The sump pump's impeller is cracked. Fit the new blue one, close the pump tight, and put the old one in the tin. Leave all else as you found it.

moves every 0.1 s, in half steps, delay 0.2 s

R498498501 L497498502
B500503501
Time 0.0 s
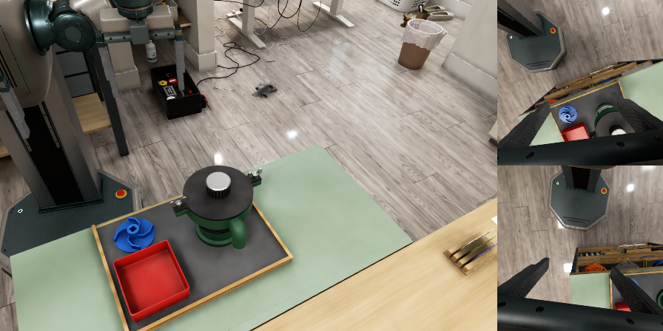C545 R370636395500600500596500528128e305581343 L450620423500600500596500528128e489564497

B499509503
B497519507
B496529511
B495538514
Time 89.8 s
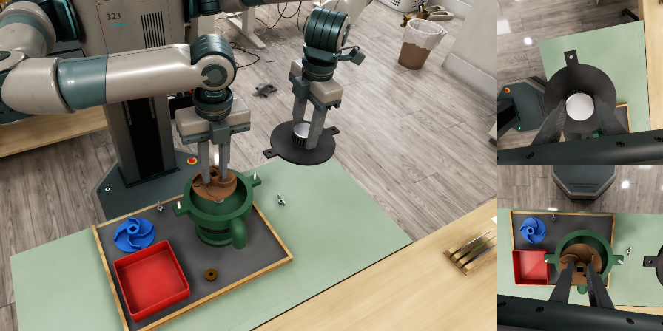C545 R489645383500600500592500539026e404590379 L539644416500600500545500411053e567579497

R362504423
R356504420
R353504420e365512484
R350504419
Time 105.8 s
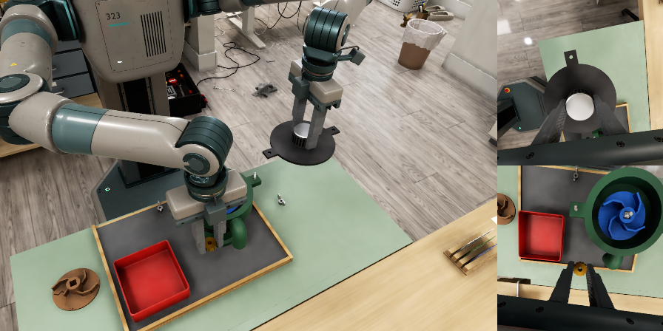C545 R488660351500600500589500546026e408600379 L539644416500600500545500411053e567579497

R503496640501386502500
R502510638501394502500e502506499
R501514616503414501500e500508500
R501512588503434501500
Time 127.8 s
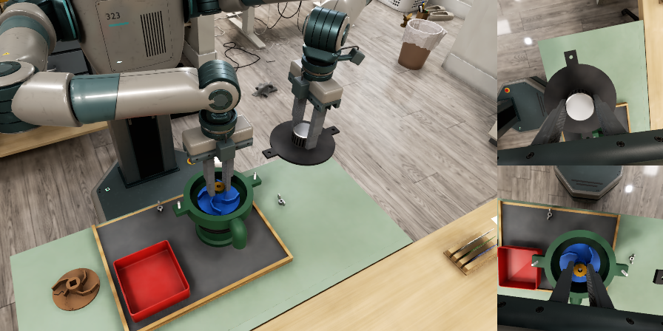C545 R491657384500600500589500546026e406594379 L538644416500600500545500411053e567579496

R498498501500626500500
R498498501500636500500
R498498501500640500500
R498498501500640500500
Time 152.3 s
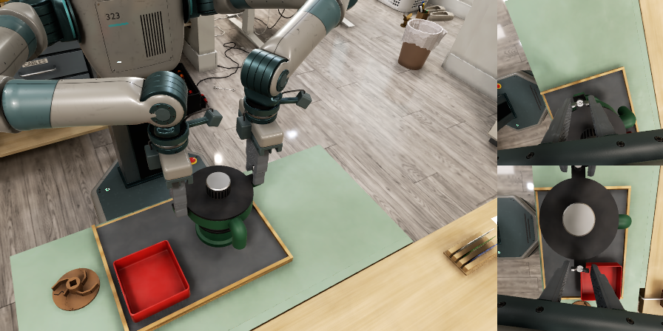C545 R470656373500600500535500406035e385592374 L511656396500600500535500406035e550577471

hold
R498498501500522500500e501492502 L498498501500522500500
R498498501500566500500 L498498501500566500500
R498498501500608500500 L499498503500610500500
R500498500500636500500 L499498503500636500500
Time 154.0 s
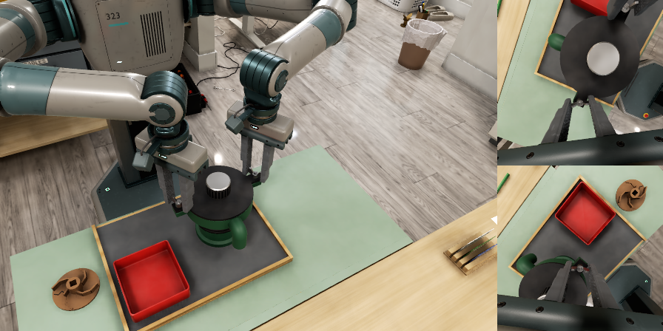C545 R470656373500600500417500556035e385583376 L511656396501600500417500556035e553588470

R497498499500570500500 L497498499500570500500
hold
hold
hold
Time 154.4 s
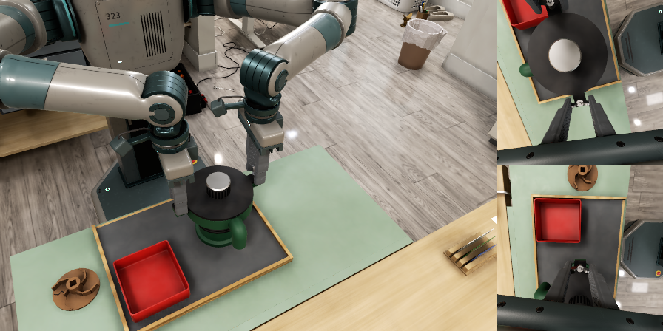C545 R470656373500600500464500593035e385579377 L511656396501600500463500593035e553591469

hold
R497498499501500502510 L496498500500500500510
R497498499501500502509 L496498500500500500509
R498498501
hold
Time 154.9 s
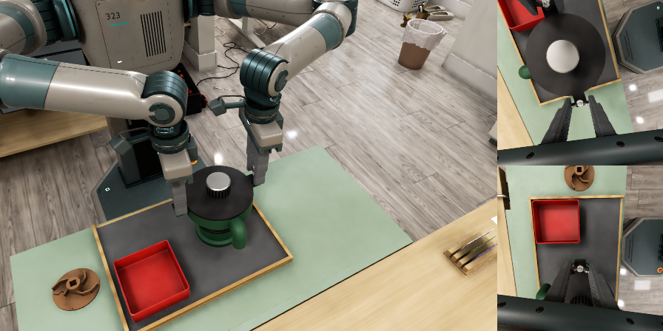C545 R470656373500600500466500594035e386579377 L511656396501600500465500594035e553591469

R500498504500484500500 L499498503500484500500
R499498503499442498500 L499498503500442500500
R499498503499398498500 L499498503500398500500e497490499
R498498501500368500500 L499498503500368500500
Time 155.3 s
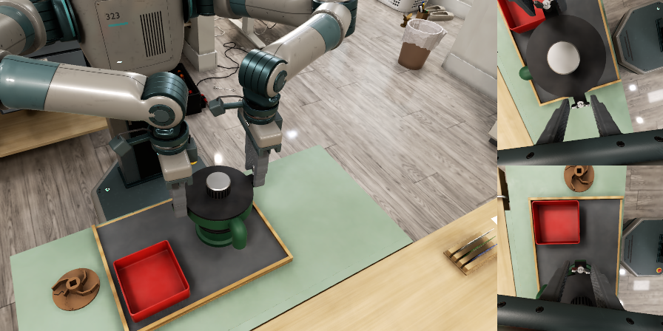C545 R470656372500600500464499593044e386579377 L511656396501600500464500593044e553591469

R498498501500356500500 L498498501500356500500
R498498501500352500500 L499498503500352500500e495484499
R499498503499350498500 L499498503500350500500
R499498503500350500500 L498496501499350498500
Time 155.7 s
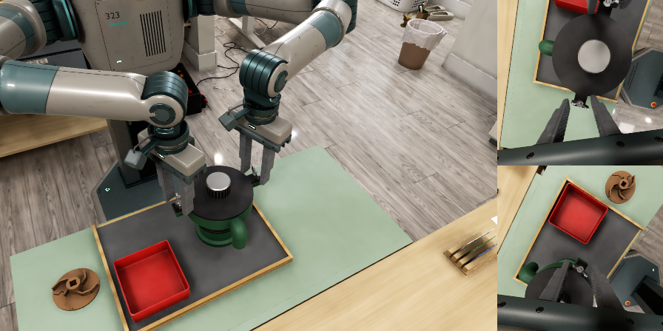C545 R470656372500600500415500553044e386583376 L511656396500600501415500553044e553589469

R498496501499350498500e502518496 L498498501499350498500
R498498501500352500500 L498496501499352498500e493480500
R498496501500352500500 L499498503500352500500
R499498503500352500500 L499496503500352500500
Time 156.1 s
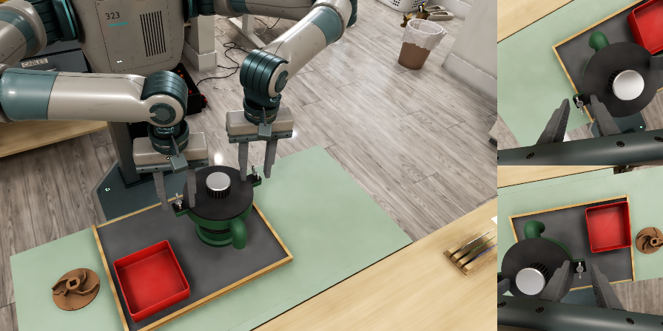C545 R470656372500600500402500480044e385586375 L511656396500600501402500480044e552585470

R499498503500350500500 L499496503500350500500e491476501
R499498503500350500500 L498496501500350500500
R497498502500350500500 L499498503500350500500
R499496503500376500500 L498498501500376500500
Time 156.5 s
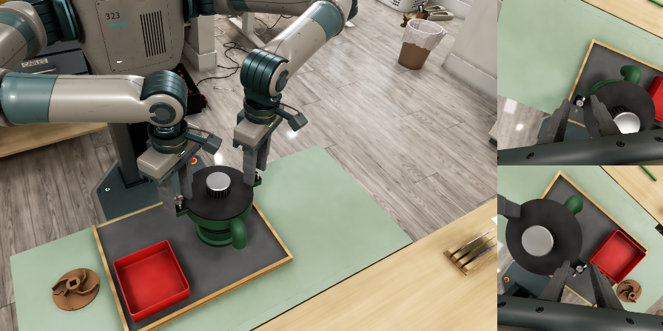C545 R470656372500600500450500413044e385589374 L511656396500600501450500413044e551582470

R498498501500422500500 L499498503500422500500
R499498503500464500482 L499498503500464500482
hold
hold
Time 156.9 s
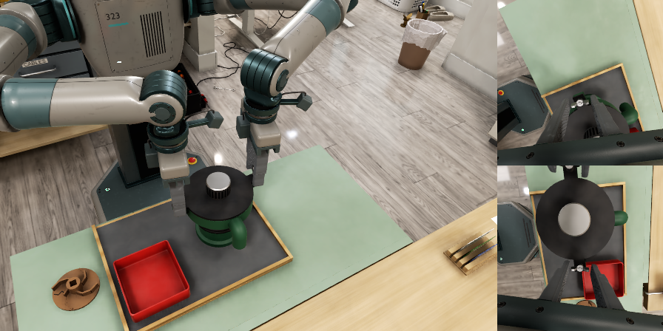C545 R470656373500600500531500405044e385592374 L511656396500600500531500405044e550578471

hold
R500498500500526500500 L499498503500526500500
R500498500500572500500e504490502 L499498503500572500500
R500498500500614500500 L499498503500614500500
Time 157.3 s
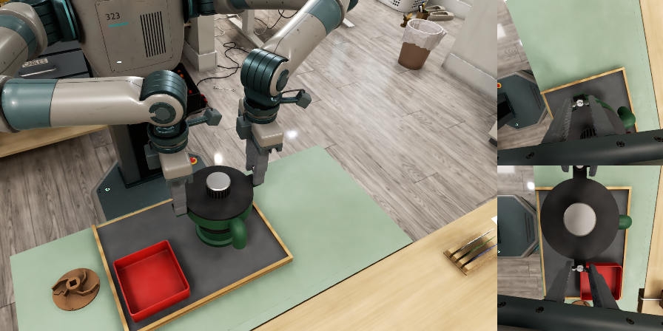C545 R470656373500600500536500407035e385592374 L511656396500600500536500407035e550578471

R500498500500638500500 L501498502500638500500
R500498500500648500500 L500498500500646500500e503524494
R500498500500650500500 L500498500500648500500
R500498500500650500500 L500498500500648500500
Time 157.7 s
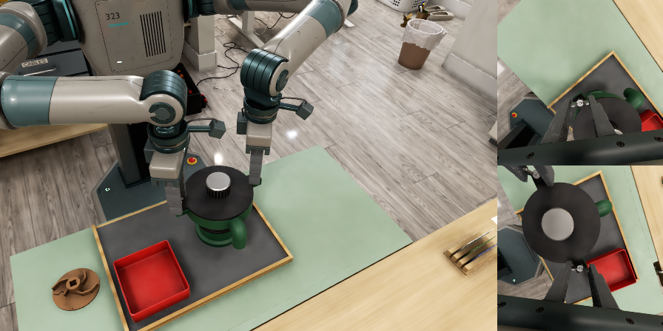C545 R470656373500600500485500401035e385590374 L511656396500600500485500401035e551581470

R500498500500650500500 L500498500500648500500
R500498500500650500500e503478505 L500498500500648500500
R500498500498650501500 L500498500498650501500
R499498498498650501500 L499498498498650501500
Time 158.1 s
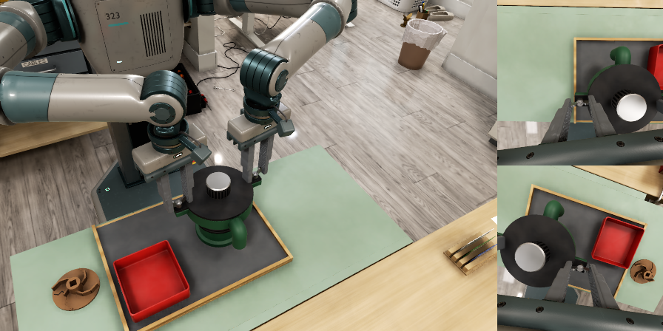C545 R470656373500600500422500437035e385588375 L511656396500600501422500438035e552584470

R497500499498652501500 L497498499498650501500
R497500499498652501500 L497498499498648501500e500516496
R497500499498652501500 L497498499500648500500
R497500499498648501500 L497498499500646500500
